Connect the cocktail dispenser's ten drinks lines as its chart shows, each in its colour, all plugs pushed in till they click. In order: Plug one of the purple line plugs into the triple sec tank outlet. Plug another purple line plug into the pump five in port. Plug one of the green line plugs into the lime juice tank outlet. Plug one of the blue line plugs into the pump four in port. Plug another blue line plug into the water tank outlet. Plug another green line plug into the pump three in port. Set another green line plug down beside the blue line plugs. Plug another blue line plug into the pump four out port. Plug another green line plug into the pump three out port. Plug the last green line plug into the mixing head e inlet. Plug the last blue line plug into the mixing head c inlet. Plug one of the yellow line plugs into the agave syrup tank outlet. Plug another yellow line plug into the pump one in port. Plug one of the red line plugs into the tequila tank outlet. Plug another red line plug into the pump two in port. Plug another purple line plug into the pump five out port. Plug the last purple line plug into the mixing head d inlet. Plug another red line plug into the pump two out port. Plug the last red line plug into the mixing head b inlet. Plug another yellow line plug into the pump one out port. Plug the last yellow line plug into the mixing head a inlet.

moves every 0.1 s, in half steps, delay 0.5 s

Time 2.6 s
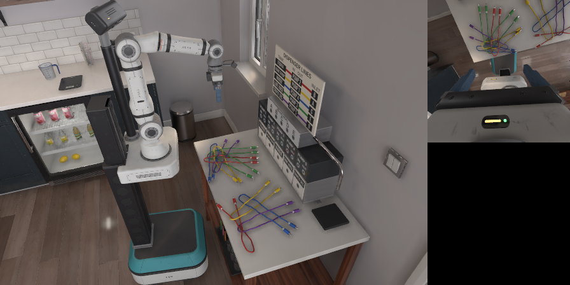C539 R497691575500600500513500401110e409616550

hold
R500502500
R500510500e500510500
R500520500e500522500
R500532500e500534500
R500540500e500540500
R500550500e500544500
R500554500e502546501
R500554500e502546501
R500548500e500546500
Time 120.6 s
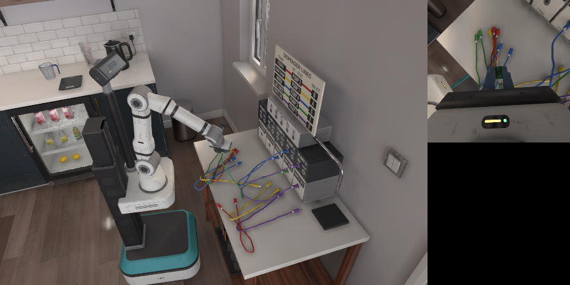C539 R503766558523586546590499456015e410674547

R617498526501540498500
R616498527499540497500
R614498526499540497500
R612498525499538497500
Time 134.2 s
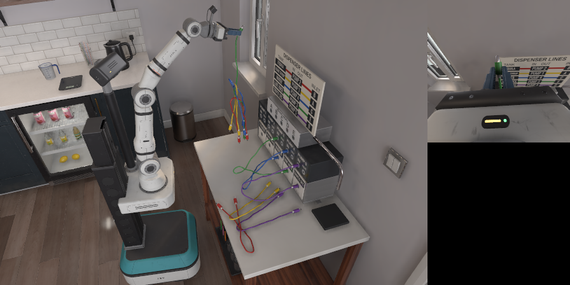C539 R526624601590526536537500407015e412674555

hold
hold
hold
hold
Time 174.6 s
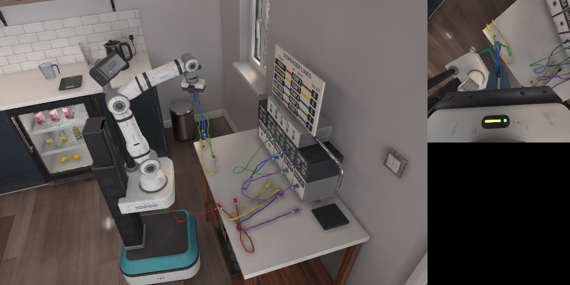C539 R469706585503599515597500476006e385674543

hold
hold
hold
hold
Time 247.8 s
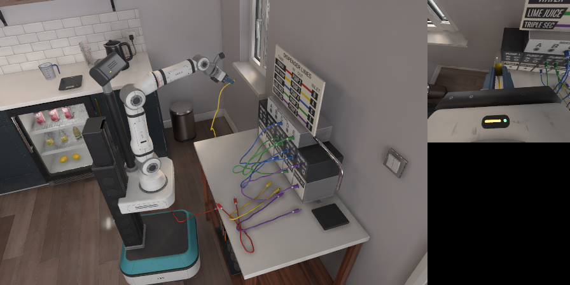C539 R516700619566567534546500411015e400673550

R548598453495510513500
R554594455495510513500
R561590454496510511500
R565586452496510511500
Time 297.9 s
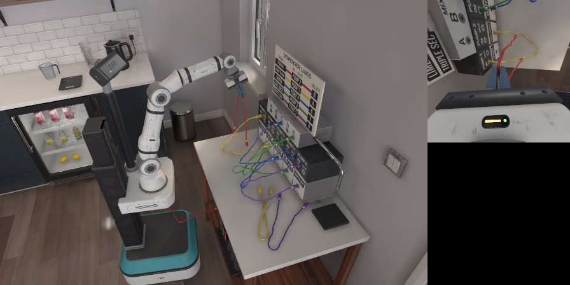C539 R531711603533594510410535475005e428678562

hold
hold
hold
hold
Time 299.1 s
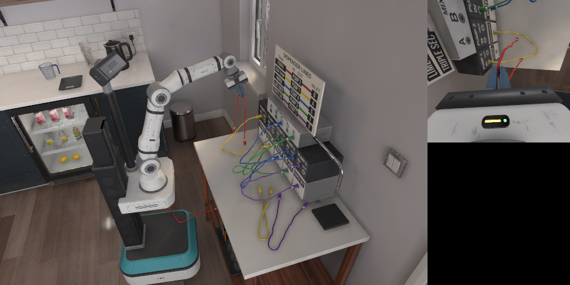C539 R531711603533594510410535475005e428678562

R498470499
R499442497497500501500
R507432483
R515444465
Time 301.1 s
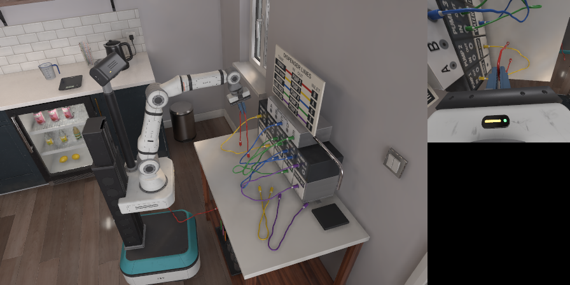C539 R529728586525597507407525474005e426677557

R442556480498500508500
R442556480499500506500
R443558483499500506500
R445558482499500506500
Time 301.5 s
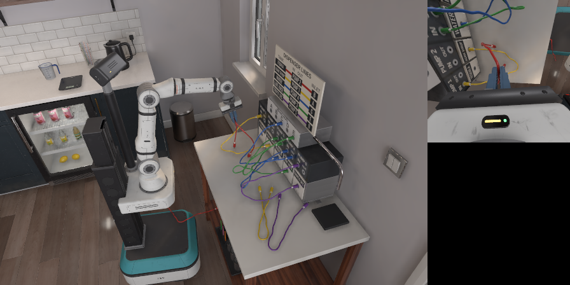C539 R517739582519598505406520473005e417675555

R447560483498500508500
R448560482498500508500
R450562483498500508500
R452564484499500506500
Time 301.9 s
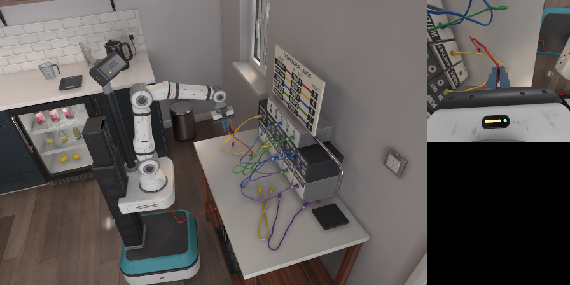C539 R505750579515599504405515473005e410674552

R456568484499500506500
R458570485498500508500
R462572485498500508500
R464572486496500507500
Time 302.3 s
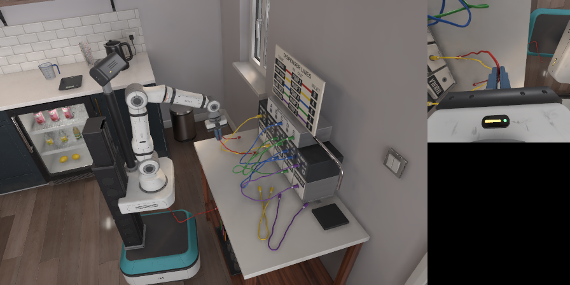C539 R495762575510599503404510473005e405673551

R466572487497500505500
R468572488499500506500
R474576490499500506500
R482576492
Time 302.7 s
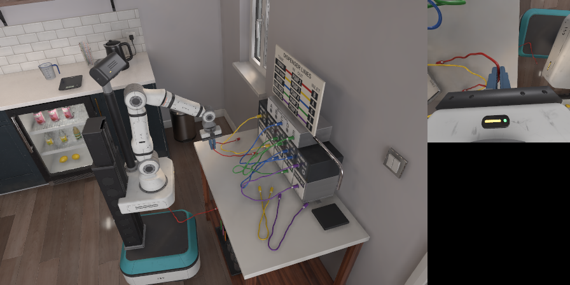C539 R486776572505600501404505473005e403673550

R489566496
R492550498
R496530500
hold
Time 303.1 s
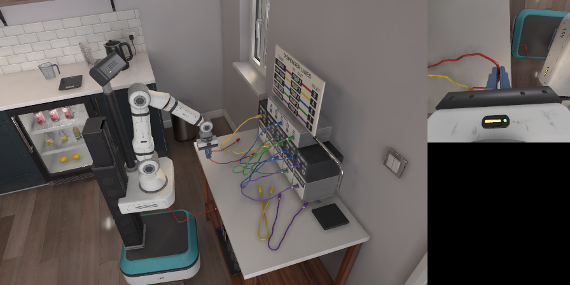C539 R479791570501600500404501473005e408674552

hold
hold
hold
hold
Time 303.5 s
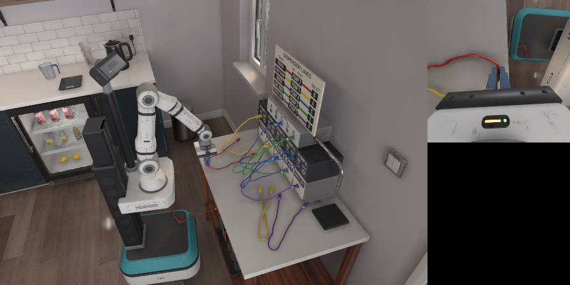C539 R477803569500600499404500473005e417675554

hold
R503500499
hold
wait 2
R504500486500506500500
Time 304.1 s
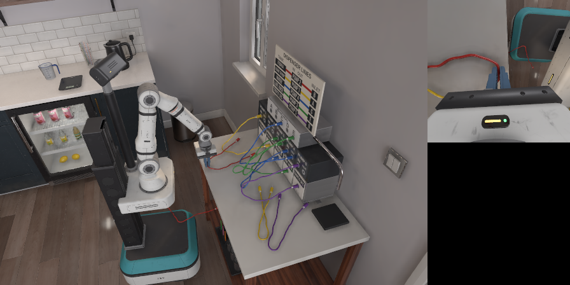C539 R477804569500600499404500473005e418675554

R508500470500512500500
R511502460500516500500
R511502460500516500500
R511502465500516500500
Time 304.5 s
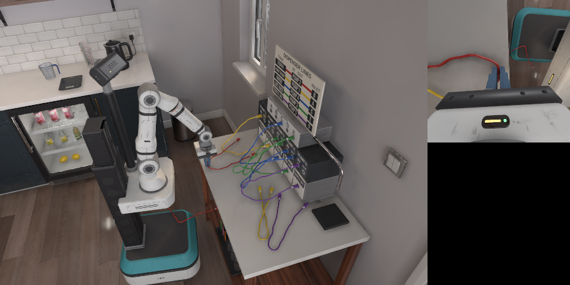C539 R477804569500600499404500473005e418675554

R509500468500512500500
R506500482500508500500
R502500492
hold
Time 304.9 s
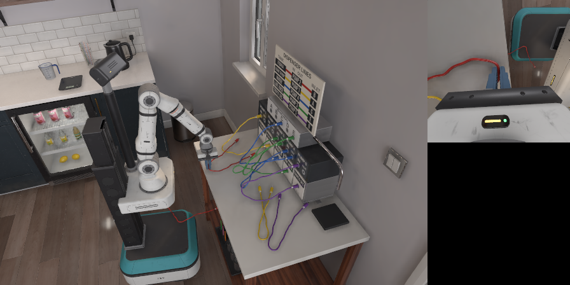C539 R479804563500600500402500481005e419675553

hold
R505500480500490500500
R511500460500480500500
R517500447500474500500
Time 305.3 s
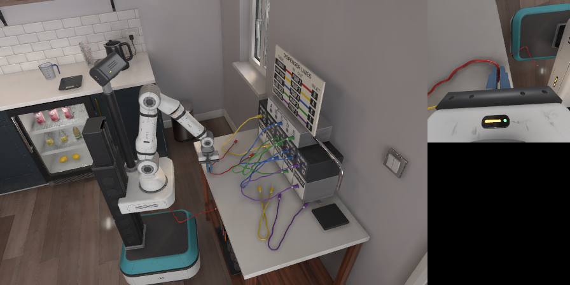C539 R480804558500600500401500488005e420675552

R517500447500474500500
R515500446498474499500
R514500448498474499500
R513500454497478501500
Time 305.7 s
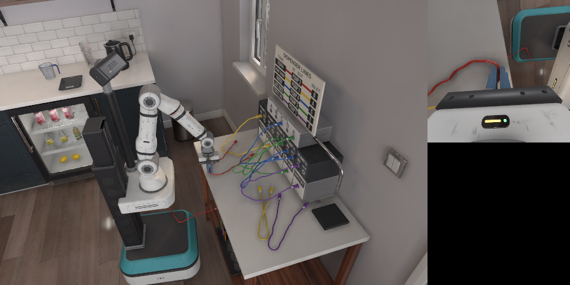C539 R481805556500600500401500484005e420675551

R512500463499482502500
R508500479
R502500492500496500500
hold
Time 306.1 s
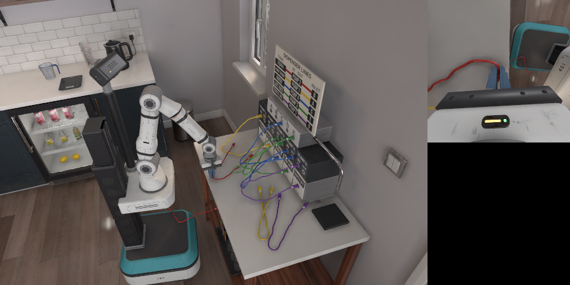C539 R484805545500600500406500466005e422676548

hold
R500500500500500500523
hold
hold
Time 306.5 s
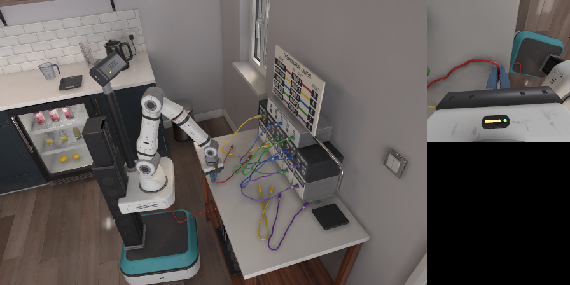C539 R486805539500600500410500457005e424677546

hold
hold
hold
R499494502
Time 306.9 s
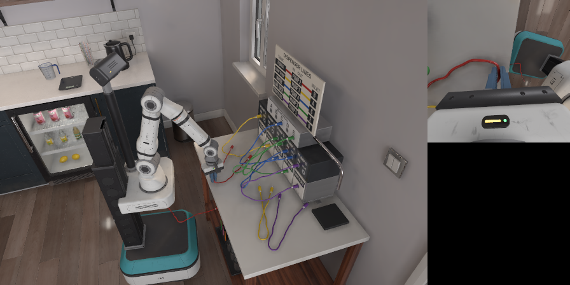C539 R486805539500600500410500456011e424677546

R497466505
R494436510498496499500
R496428511496478495500
R500440512491456495500
R505460507490440494500
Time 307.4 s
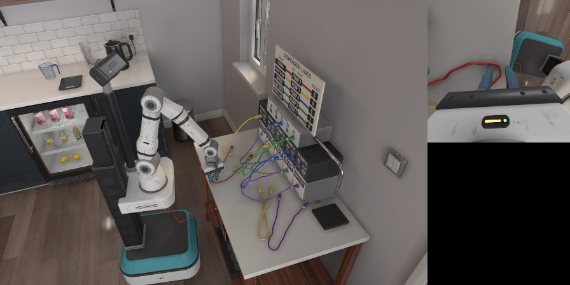C539 R486805539500600500410500456028e425677546

R508472507489434491500
R508480507491432488500
R509484508492432486500
R509486508494432487500
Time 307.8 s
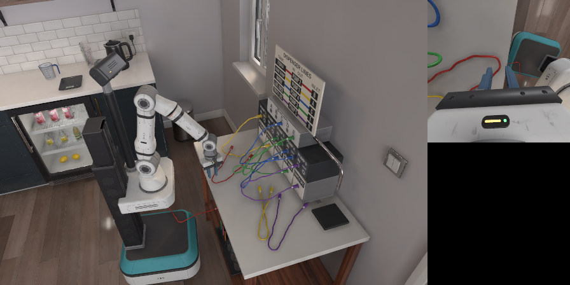C539 R485795541501600499413500451028e415674548

R509486508495432485500
R508488509497432485500
R510486510497432485500
R510488510499432486500
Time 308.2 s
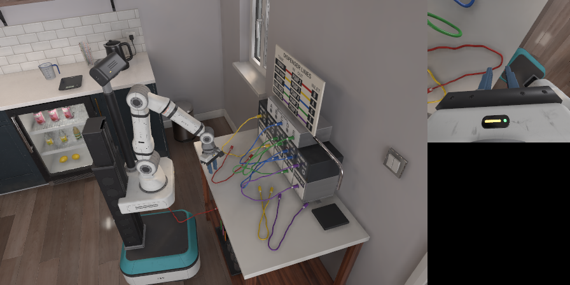C539 R486788542509599493441500419028e407673549

R509488512502432485500
R508488514505432484500
R508488518506432485500
R509488521507432488500
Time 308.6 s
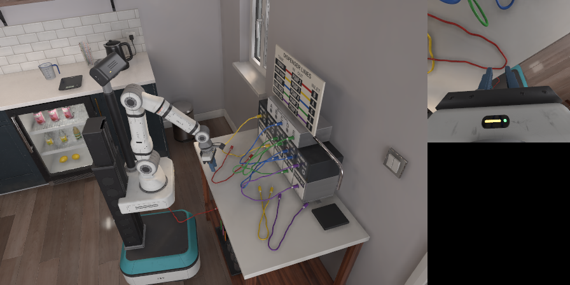C539 R488785544522598497485500401028e400673549

R509488524508432486500
R509490528510432487500
R510494536510432490500
R517498551512432491500
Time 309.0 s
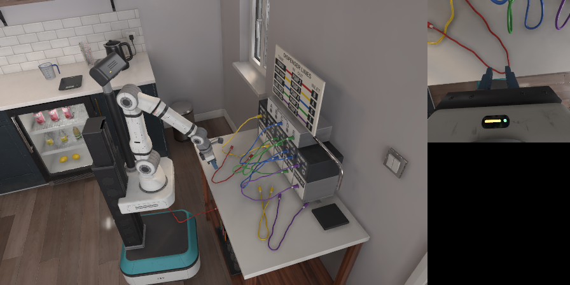C539 R490783546531595510531500405028e397673549

R524504571513438494500
R532514592509460496500
R539524608
R543530617
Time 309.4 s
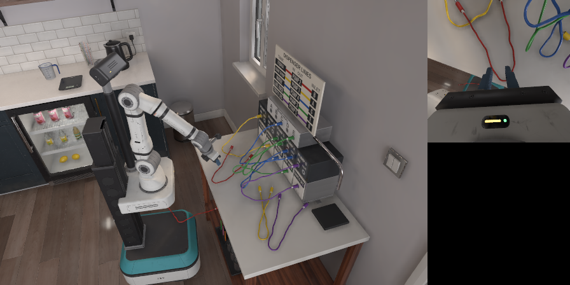C539 R492781551530591530571500429028e400673549

R545530618
R544530615
R541528609
R534524589
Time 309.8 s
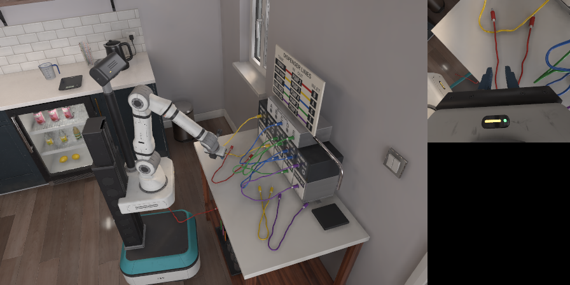C539 R496782564519587546593500462028e412674547

R527516566
R515508538
R506502517
hold
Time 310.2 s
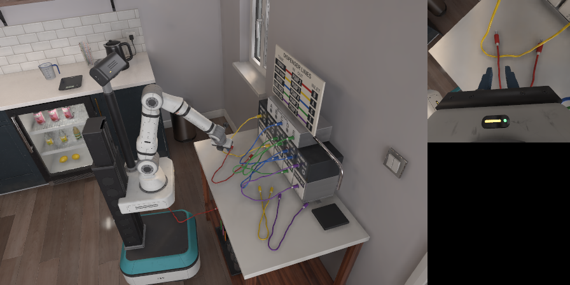C539 R505788587518587546593500464028e424677552

R500500500
hold
hold
hold
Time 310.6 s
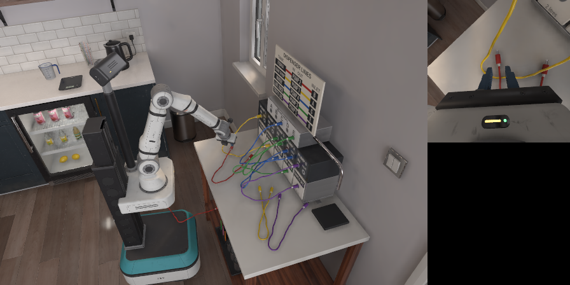C539 R511792602518587546593500463028e432679558

R504524509501496498500
R509548521504492498500
R512562528504492498500
R510552527503496499500
R508540523
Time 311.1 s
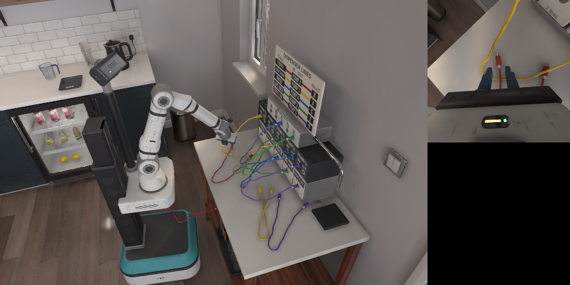C539 R511792602518587547593500463028e433679558

R505530519
R503516511
hold
hold
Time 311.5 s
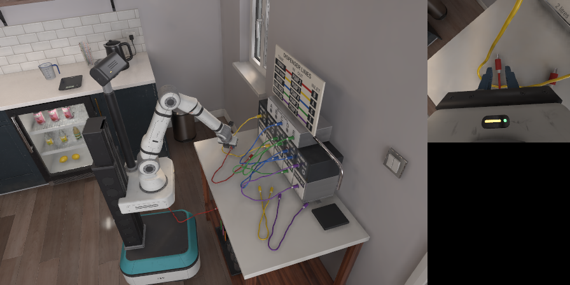C539 R513801606518585549594499467028e439682560

hold
R500500500500500500472
hold
hold
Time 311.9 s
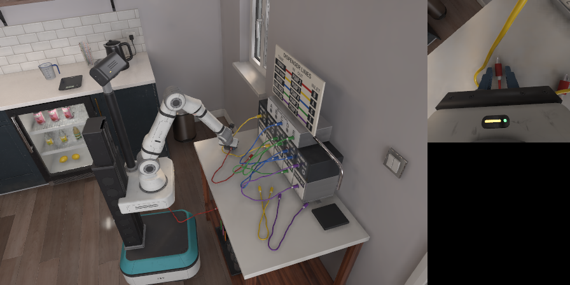C539 R514806609517585549594500467028e445686563

hold
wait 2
R499488495
R494466483
R490442469
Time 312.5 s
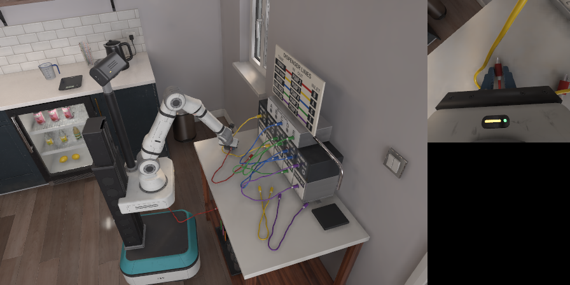C539 R514806609517585549594500467016e445686563

R484426459
R484422456
R484422456
R488432461
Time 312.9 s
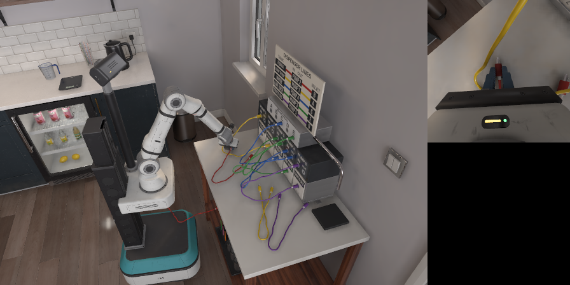C539 R514805609517585549594500467015e445685563

R490446469
R493464480
R496480491
hold
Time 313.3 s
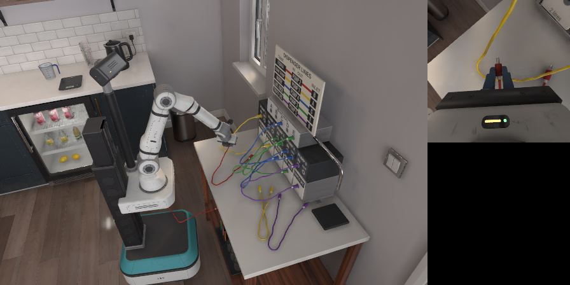C539 R511792602518585549594499467015e433680557

R500498500
hold
hold
hold
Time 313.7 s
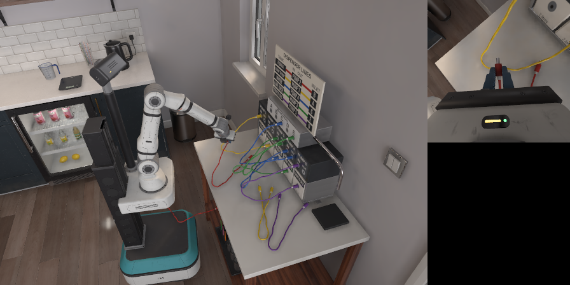C539 R509781595518585549594500467015e424676554

hold
hold
R500466493504510498500
R497430485509520496500
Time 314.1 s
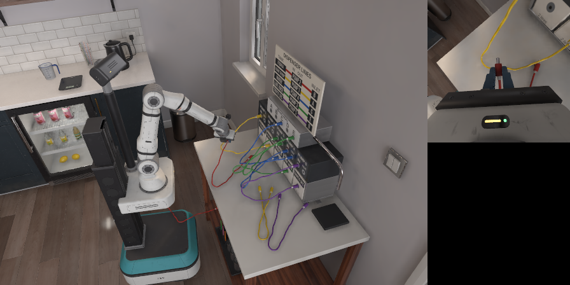C539 R509780595517585549594500467015e423676554

R493398475513526494500
R494392474515528495500
R496386475513530494500
R497384473514532492500
R497382473512532491500
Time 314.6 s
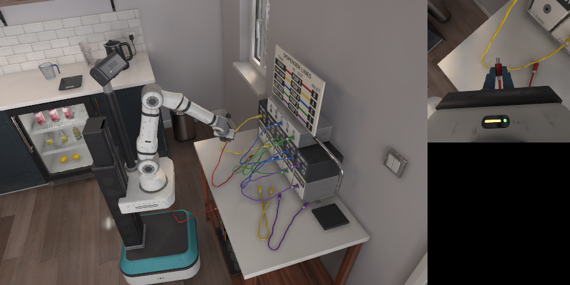C539 R509776594520584550593499463015e422676553

R499382474512530491500
R498382476509528492500
R501382475509526492500
R501384475507526492500
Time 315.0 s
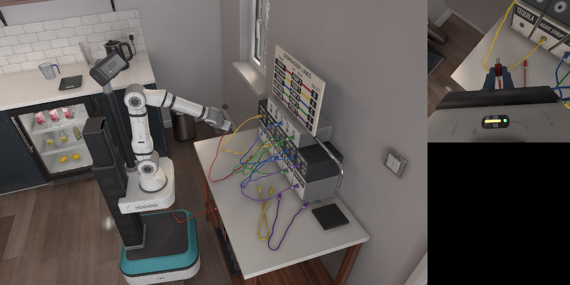C539 R508754589534578552584500445015e404673550

R502384476506526494500
R501382478504524493500
R503382479504524493500
R502382476503522495500
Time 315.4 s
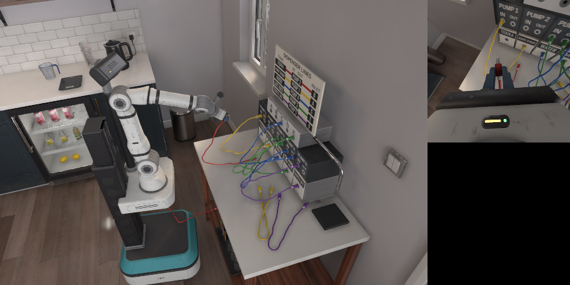C539 R507730584549572549571500429015e388674548

R501384478503522495500
R505384475503522495500
R503384474503522495500
R504382470503522495500
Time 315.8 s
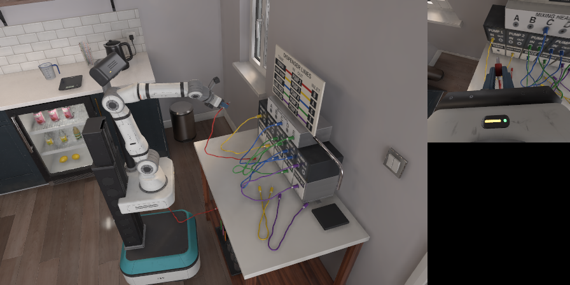C539 R507707579561567542558500418015e380675548

R504382465503522495500
R505382459501522494500
R509384452501524494500
R510388443501526494500
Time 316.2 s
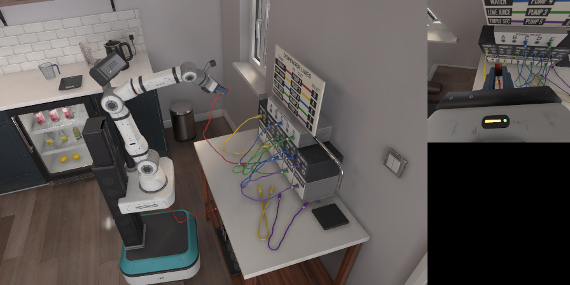C539 R507683574569564534544500410015e379675547

R511390437501526494500
R513402429501528491500
R516414424501532491500
R517438415501534491500
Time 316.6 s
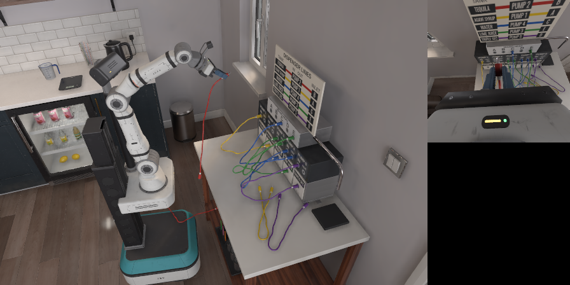C539 R508660567575561524530500405015e384674548

R520462410500532493500
R522484406500530493500
R523496407499530495500
R525508413498528496500
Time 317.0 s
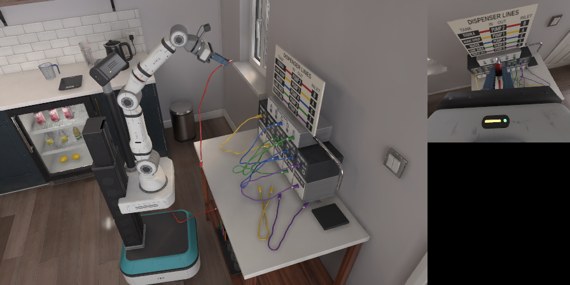C539 R510639554581558510512500401015e397673549

R525518420499526497500
R524528431499524497500
R520538442500524500500
R521560459500518504500
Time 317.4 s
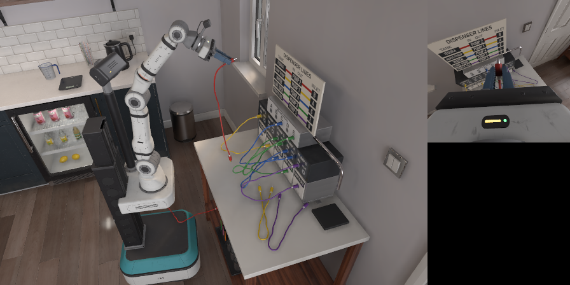C539 R513632536584554492490500400015e407673548

R519582474501510505500
R517596491502500508500
R513598505503492511500
R512596523503484511500
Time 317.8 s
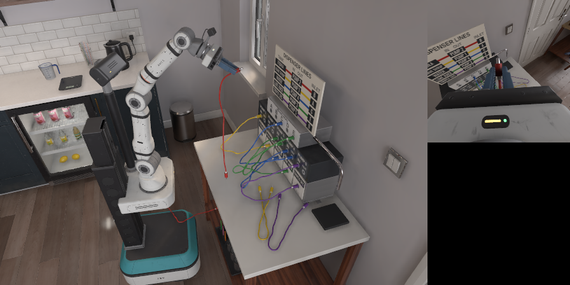C539 R518636520582552477473500404015e408674547

R510592536503480511500
R504586553504478509500
R502582565502476508500
R499580578500474507500
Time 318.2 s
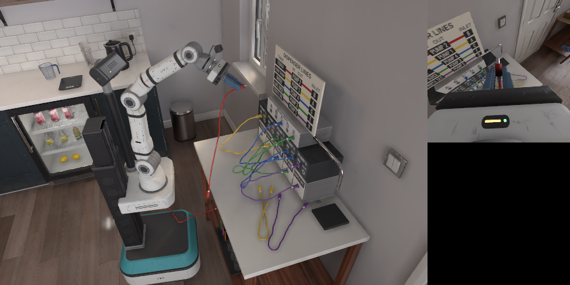C539 R522652516579556473468500405015e402673548

R494576587500472507500
R493576593501472505500
R492574594501470505500
R489572595501468505500
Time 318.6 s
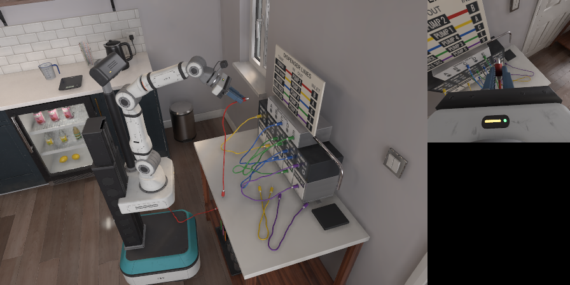C539 R524671524578561485481500402015e396673550

R488570597500468507500
R488572597499470506500
R488574597499472506500
R490576593499474506500
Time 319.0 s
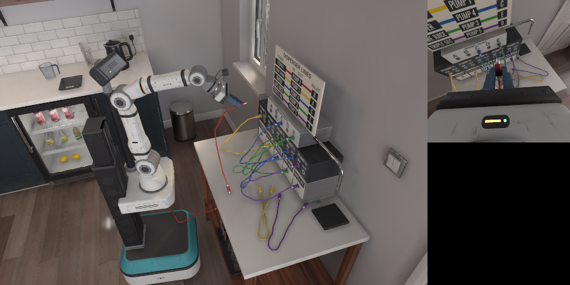C539 R523686541577564499499500400015e390674550

R494578591499478506500
R499582590498482508500
R504586585499488509500
R512588579498492511500
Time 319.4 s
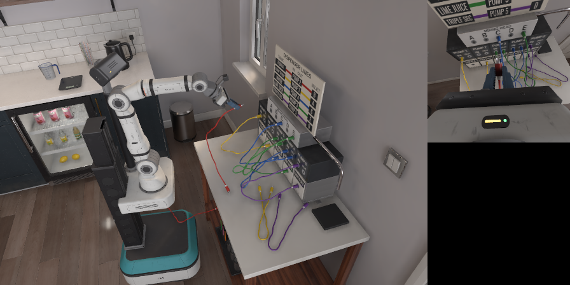C539 R521701560573567514520499402015e387674549

R517590574497496510500
R525592570496500511500
R527594566497506512500
R528598560501508514500
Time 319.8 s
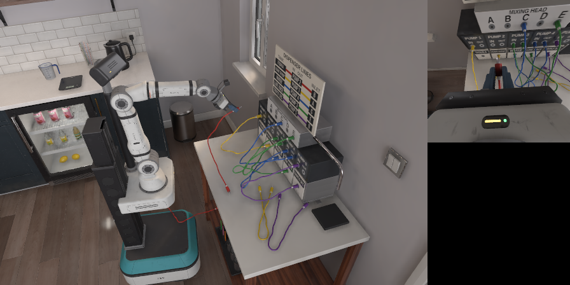C539 R520717579567571523533499406015e389674547

R526600552504506516500
R519604539517504523500
R513606521530504529500
R503588499541502528500
